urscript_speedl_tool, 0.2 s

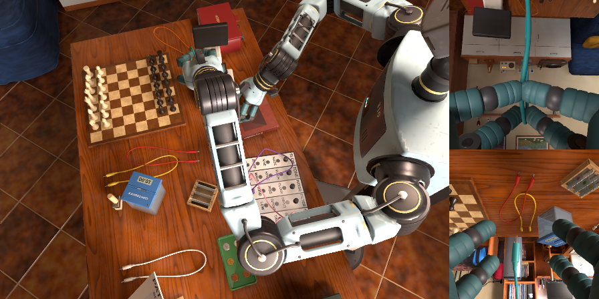R 7 862 555, -60 78 -17, 28 0 -96, 48, tips 18 -32 131, 19 32 131, -19 32 131, -19 -32 131. L -82 596 524, -24 52 82, -96 1 -29, 0, tips 19 4 110, 19 -7 110, -19 -7 129, -19 7 129. Base. Camera 1874, -2 90 44, 100 2 0

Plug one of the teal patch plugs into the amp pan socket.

speedl(in_tool([-0.001, 0.005, 0.008, 0.00, 0.00, 0.00]), a=5) # right
rq_move(144) # right
set_thumb([0.000, 0.000, 0.000]) # right
set_index([0.000, 0.000, 0.000]) # right
set_middle([0.000, 0.000, 0.000]) # right
set_ring([0.000, 0.000, 0.000]) # right
speedl(in_tool([-0.010, -0.010, 0.005, 0.00, 0.00, 0.00]), a=5) # left
rq_move(255) # left
set_thumb([0.000, 0.000, 0.000]) # left
set_index([0.000, 0.000, 0.000]) # left
set_middle([0.000, 0.000, 0.000]) # left
set_ring([0.000, 0.000, 0.000]) # left
set_base([0.000, 0.000, 0.00])
